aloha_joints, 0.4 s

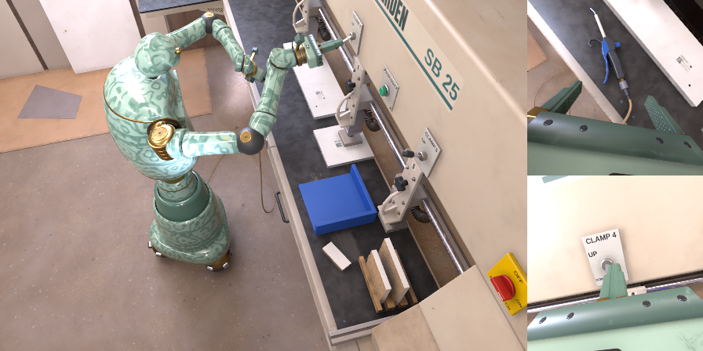R joints 107 29 -72 86 31 -70 -92, 693 -157 1471, 99 -1 17, -1 -100 0, 0. L joints 93 39 -95 117 99 -126 -20, 495 221 1034, 43 36 -82, 64 -77 0, 110. Torso joints 368. Base. Camera 212 -1251 2379, 10 57 -82, 97 -23 -4
[1.627, 0.687, -1.663, 2.034, 1.724, -2.191, -0.346, 1.00, 1.873, 0.509, -1.262, 1.498, 0.547, -1.224, -1.613, 0.00, 0.368, 0.000, 0.000, 0.000]

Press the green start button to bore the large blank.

[1.627, 0.686, -1.663, 2.032, 1.724, -2.191, -0.346, 1.00, 1.885, 0.678, -1.245, 1.524, 0.638, -1.207, -1.708, 0.00, 0.369, 0.000, 0.000, 0.000]
